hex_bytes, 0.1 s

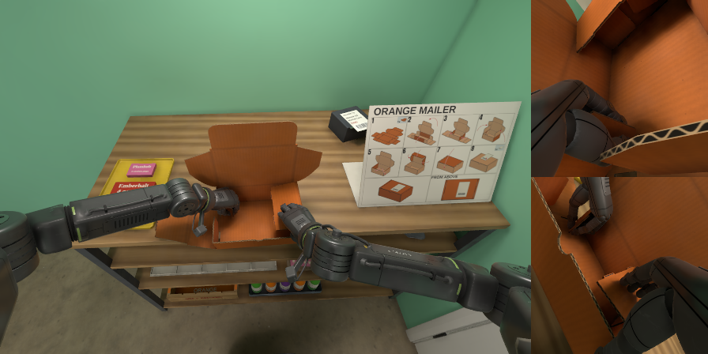R 66 556 300, 5 95 30, -49 -24 84, 81, tips 13 -10 103, 17 89 104, 3 90 105, -11 90 102, -23 88 86. L -105 616 389, -1 98 18, -87 8 -48, 0, tips 12 -34 103, 17 -45 105, 3 -43 105, -11 -42 102, -23 -40 92. Base. Head -3 49. Camera 631, 0 76 65, 100 0 0

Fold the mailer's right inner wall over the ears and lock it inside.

8078147F77F98447F41BF80084D8008007B38008007C08008007C08008007CD81A800800800800800800FFF800800800800800800800800800800800800800800800800800800800800
